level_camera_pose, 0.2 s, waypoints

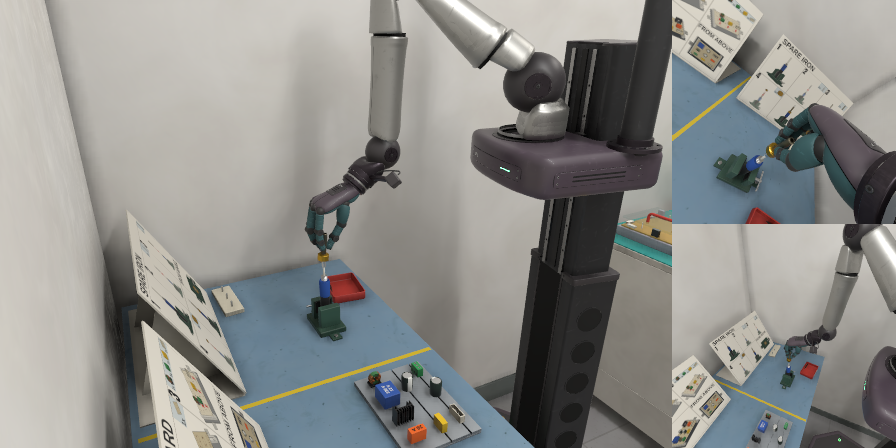R -37 451 979, -18 98 -9, -88 -20 -43, 3, tips 15 37 124, 21 55 126, 4 54 125, -13 48 122, -28 50 110. Base. Camera 660, -1 38 92, 100 3 0
R491613495482598491412480457003t500500500i500500500m500500500r500500500l500500500 B500500500

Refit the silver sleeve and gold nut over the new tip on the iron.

R490613494489599495411488456001t501509497i499494498m500497499
